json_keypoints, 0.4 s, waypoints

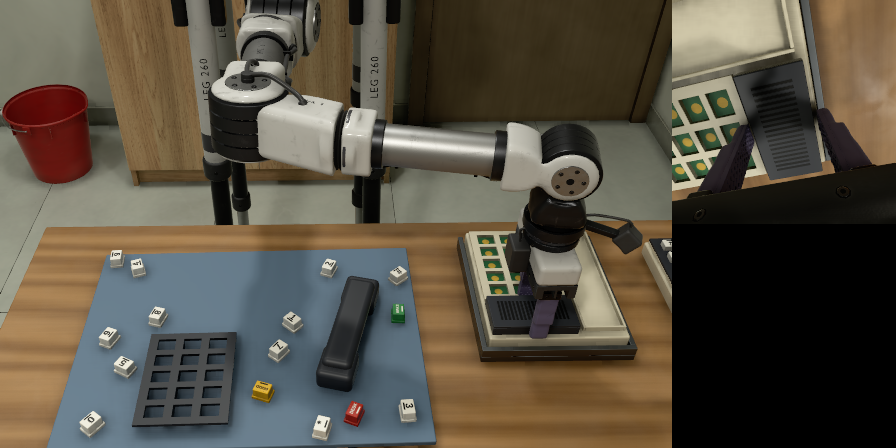R 705 319 53, 0 0 -100, 100 -1 0, 60. Base. Camera 1336 58 725, -77 2 -64, 2 100 0
{"arm": {"points": [704.8, 319.2, 173.3, 665.0, 319.8, 53.2, 745.3, 318.9, 53.4]}, "base": [0.0, 0.0, 0.000]}

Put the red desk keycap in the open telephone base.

{"arm": {"points": [705.0, 319.0, 194.7, 665.1, 319.7, 74.6, 745.4, 318.7, 74.8]}, "base": [-0.2, 0.1, 0.000]}
